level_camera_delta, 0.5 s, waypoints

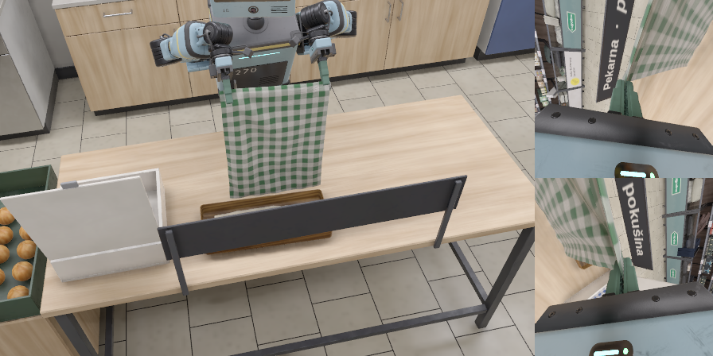R -148 934 1255, 15 68 -71, 13 -73 -67, 3. L 150 916 1315, 14 69 -71, -13 72 68, 2. Base. Camera 1386, -2 71 70, 100 3 0

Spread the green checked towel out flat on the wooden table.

R498528508504500500497 L498530508504500500498 B500500500
